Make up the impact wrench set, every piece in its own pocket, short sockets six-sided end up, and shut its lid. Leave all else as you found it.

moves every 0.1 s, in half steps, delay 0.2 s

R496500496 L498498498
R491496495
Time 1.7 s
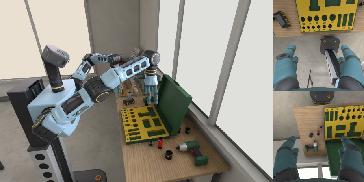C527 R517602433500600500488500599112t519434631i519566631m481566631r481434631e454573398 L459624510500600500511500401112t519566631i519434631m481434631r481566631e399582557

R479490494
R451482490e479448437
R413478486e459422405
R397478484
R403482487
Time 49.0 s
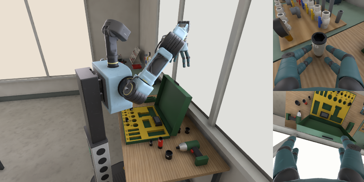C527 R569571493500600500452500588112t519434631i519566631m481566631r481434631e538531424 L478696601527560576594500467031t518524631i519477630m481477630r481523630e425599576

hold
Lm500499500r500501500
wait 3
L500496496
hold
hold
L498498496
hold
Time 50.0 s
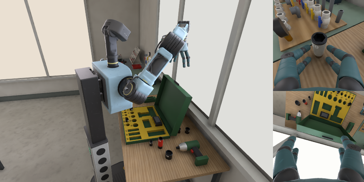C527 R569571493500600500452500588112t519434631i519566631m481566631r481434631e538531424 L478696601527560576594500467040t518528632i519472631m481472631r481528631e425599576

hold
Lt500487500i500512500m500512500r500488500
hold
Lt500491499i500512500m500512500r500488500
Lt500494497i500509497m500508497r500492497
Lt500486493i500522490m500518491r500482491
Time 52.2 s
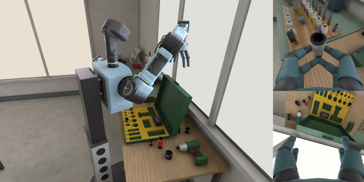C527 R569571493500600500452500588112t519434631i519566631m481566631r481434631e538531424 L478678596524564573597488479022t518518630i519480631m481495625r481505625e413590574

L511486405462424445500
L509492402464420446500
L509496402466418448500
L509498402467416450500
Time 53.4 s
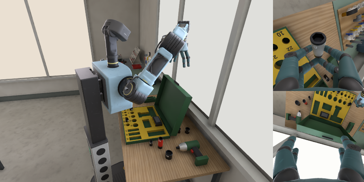C527 R569571493500600500452500588112t519434631i519566631m481566631r481434631e538531425 L482676553499586551511449585022t518518630i519480631m481495625r481505625e434602577

L509500400489400471500
L511500401491400473500
L509500400493398475500
L509500400497398477500e562556465
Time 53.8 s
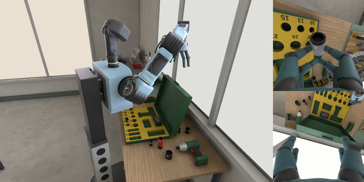C527 R569571493500600500452500588112t519434631i519566631m481566631r481434631e538531425 L483676539489590542459457581022t518518630i519480631m481495625r481505625e444610574

L509500400498398482500e570540466
L511500401502398484500e582524469
L511500403504398486500e586510470
L511500403507398489500e590502468
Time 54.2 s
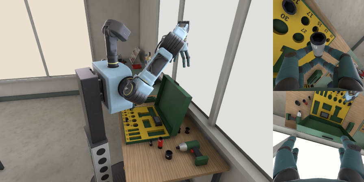C527 R569571493500600500452500588112t519434631i519566631m481566631r481434631e538531425 L484677524479592532420465548022t518518630i519480631m481495625r481505625e454617569

L509500402509398491500t501479491i499535480e588494468
L509500402511398495500e589488464
L507500402514396498500e579494461
L509500402516396500500e569500456
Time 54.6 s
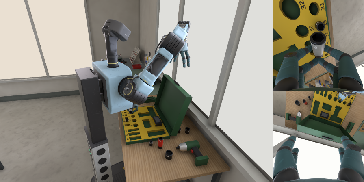C527 R570571493500600500452500588112t519434631i519566631m481566631r481434631e538531425 L486677510469593522405469498022t519518630i519480631m481495625r481505625e468617564

L509500402518398502500e560508452
L509502404522398504500e548518449
L509502404523400507500
L509502402527400511500
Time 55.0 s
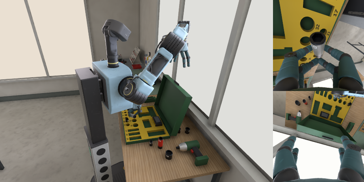C527 R570571493500600500452500588112t519434631i519566631m481566631r481434631e538531424 L487678495460591512420471447022t519518630i519480631m481495625r481505625e478618557

L509502402529402513500
L509504404530402516500
L509506404532404516500
L507508406534408520500
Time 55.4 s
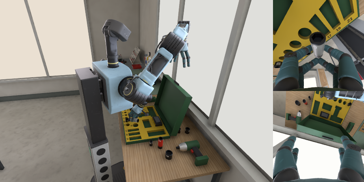C527 R570571493500600500452500588112t519434631i519566631m481566631r481434631e538531425 L489678480450587502460478411022t519518630i519480631m481495625r481505625e482624547

L506512412534414520500
L504522428530432518500
L504530448523450513500i500535479
L501546470513470508500
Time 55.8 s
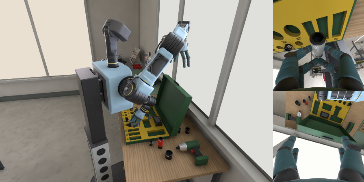C527 R570571493500600500452500588112t519434631i519566631m481566631r481434631e538531425 L490680467442581492505494400022t519518630i519480631m481495625r481505625e484629537

L500554486
L499546494e497506490
hold
L498512500
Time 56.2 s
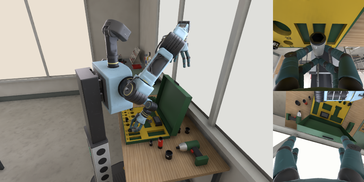C527 R570571493500600500452500588112t519434631i519566631m481566631r481434631e538531425 L490687463440580489518500402022t519518630i519480631m481495625r481505625e483632533

hold
hold
hold
hold
hold
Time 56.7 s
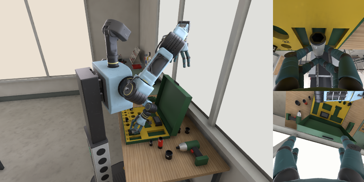C527 R570571493500600500452500588112t519434631i519566631m481566631r481434631e538531424 L490689463441580489518500402022t519518630i519480631m481495625r481505625e483632533

hold
hold
L498498502
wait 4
L498498498500502496500
L498500498501504490500
L498500496504506484500
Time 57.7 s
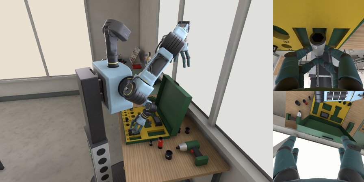C527 R570571493500600500452500588112t519434631i519566631m481566631r481434631e538531424 L490689463441580489518500402022t519518630i519480631m481495625r481505625e483632533

L498500498504506480500t499480492i501535479
L498502498504506482500
L498506498
L498510500
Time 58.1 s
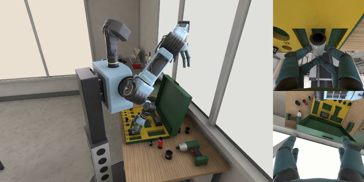C527 R570571493500600500452500588112t519434631i519566631m481566631r481434631e538531424 L490689463448585492515500401022t518519630i519481630m481495625r481505625e483631534

L498512500
L496512500
L494506499
L492502499
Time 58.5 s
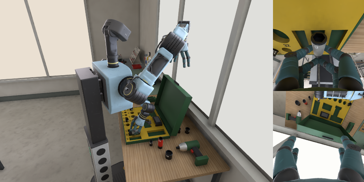C527 R570571493500600500452500588112t519434631i519566631m481566631r481434631e538531424 L490691463450586493514501401022t518519630i519481630m481495625r481505625e483632533

L492500499
L492498499
L492498497
L492498497
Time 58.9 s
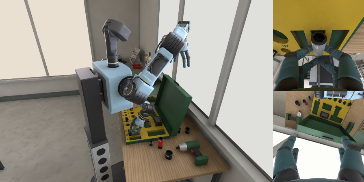C527 R570571493500600500452500588112t519434631i519566631m481566631r481434631e538531424 L489692463450586493514500401022t518519630i519481630m481495625r481505625e483632534

hold
hold
L498498500
hold
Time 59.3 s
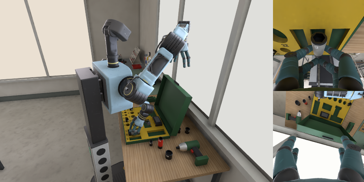C527 R570571493500600500452500588112t519434631i519566631m481566631r481434631e538531424 L489692463450586493514501401022t518519630i519481630m481495625r481505625e482632534

hold
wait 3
L498500500
L500500500499500506500
L502502500499498512500
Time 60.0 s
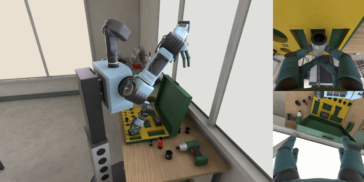C527 R570571493500600500452500588112t519434631i519566631m481566631r481434631e538531424 L489692463450586493514500401022t518519630i519481630m481495625r481505625e482632534

L504502500498498518500
L506504501496498520500
hold
hold
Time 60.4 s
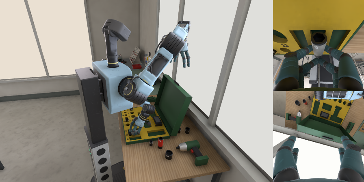C527 R570571493500600500452500588112t519434631i519566631m481566631r481434631e538531424 L489692463445583492515501401022t518519630i519481630m481495625r481505625e483633532

hold
hold
hold
L498498500
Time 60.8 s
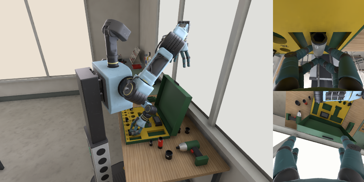C527 R570571493500600500452500588112t519434631i519566631m481566631r481434631e538531424 L490692463441580491515500401022t518519631i519481630m481495625r481505625e483633531

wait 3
L498500500t500487495i500523489m500510494r500490494
Lt500498499i500504499m500502499r500498499
Lt500502500i500498500m500498500r500502500
Lt500503500i500496500m500496500r500504500
Lt500503500i500496500m500496500r500505500
Lt500503500i500497500r500503500
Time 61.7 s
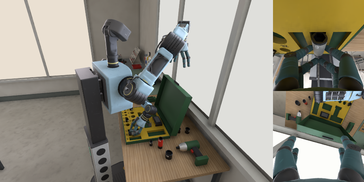C527 R570571492500600500452500588112t519434631i519566631m481566631r481434631e538531424 L490692463441580491515500401027t518522631i519479630m481492626r481508626e483633531

Li500497500
hold
Lt500501500i500498500
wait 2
L498476500t500511500i500488500m500484503r500516503
L498452500t500526500i500472500m500469505r500531505
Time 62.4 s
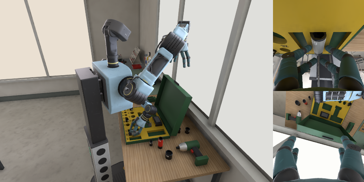C527 R570571493500600500452500588112t519434631i519566631m481566631r481434631e538531424 L490692463441580491515500401033t518525631i519475630m481489626r481511626e483633531

L498430502t501531500i500469500m500461505r500539505
L501422510496506498500t501519499i500480500m500470502r500530502
L508430535489520493500t500507500m500482500r500518500
L517446564477536487500m500491499r500509499
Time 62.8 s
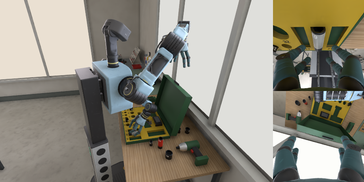C527 R570571493500600500452500588112t519434631i519566631m481566631r481434631e538531424 L490686463441580491515500401086t518552631i519450631m481459632r481541632e484631533

L527464596466554482500r500504500
L535478619460568479500m500498500
L539488633456576477500r500501500
L541494637457582475500
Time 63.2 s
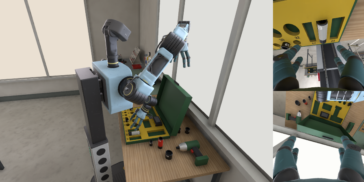C527 R570571492500600500452500588112t519434631i519566631m481566631r481434631e538531424 L493678472445583491497487401093t518555631i519446631m481446631r481554631e482626544

L540498639459584473500
L540500639461586473500
L542500640463586474500e453446573
L542500640465588474500e452446565
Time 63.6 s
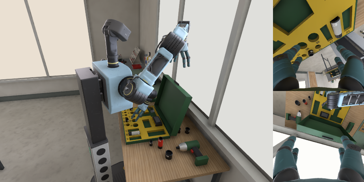C527 R570571493500600500452500588112t519434631i519566631m481566631r481434631e538531424 L499677493454588493454469417093t518555631i519446631m481446631r481554631e476619557

L542500640467590476500e453446559
L542500640468590476500
L542500640470592476500
L542500640475592475500
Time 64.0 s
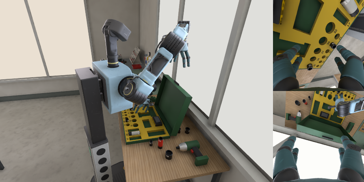C527 R570571493500600500452500588112t519434631i519566631m481566631r481434631e538531424 L506677515463593494419465453093t518555631i519446631m481446631r481554631e468611567

L540500639477592475500
L540500639479592475500
L540500639481594476500
L542500640485594476500
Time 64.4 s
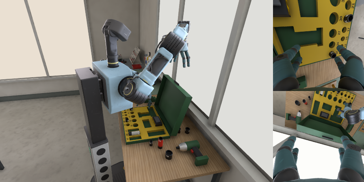C527 R569571493500600500452500588112t519434631i519566631m481566631r481434631e538531424 L513677536473596495404473501093t518555631i519446631m481446631r481554631e461606572

L542500640487596476500
L542500640489596477500
L543500638493596477500
L543500638495596477500
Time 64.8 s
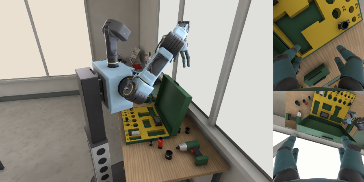C527 R569571493500600500452500588112t519434631i519566631m481566631r481434631e538531424 L520678558483598497414487549093t518555631i519446631m481446631r481554631e457603575

L543502636497594477500e514488500
L539504631498592480500
L534510611502578482500
L527514584504560486500
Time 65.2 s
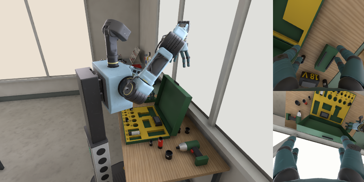C527 R569571493500600500452500588112t519434631i519566631m481566631r481434631e538531424 L527678579493600498447498585093t518555631i519446631m481446631r481554631e458601575

L516526550503538490500
L509536523
L503532506
hold
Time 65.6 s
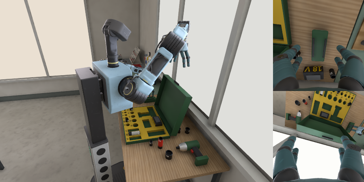C527 R569571493500600500452500588112t519434631i519566631m481566631r481434631e538531424 L531681593499600499476501597093t518555631i519446631m481446631r481554631e461602574

hold
hold
hold
hold
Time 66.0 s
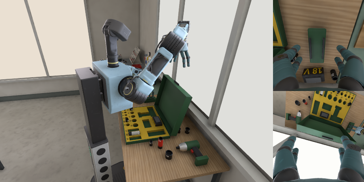C527 R569571493500600500452500588112t519434631i519566631m481566631r481434631e538531424 L531685593500600500478500598093t518555631i519446631m481446631r481554631e462603573

hold
hold
L501496494
hold
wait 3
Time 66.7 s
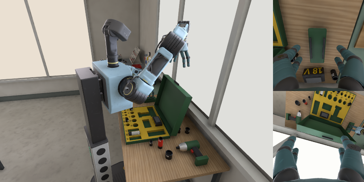C527 R569571493500600500452500588112t519434631i519566631m481566631r481434631e538531424 L532685593500600500478500598093t518555631i519446631m481446631r481554631e462603573

L500514496t500496500i500506500m500505500r500495500
L501532494
L501548494t500496500i500506500m500505500r500495500
L501556494502500500500t500496500i500506500m500505500r500495500
L498550496t500496500i500506500m500505500r500495500
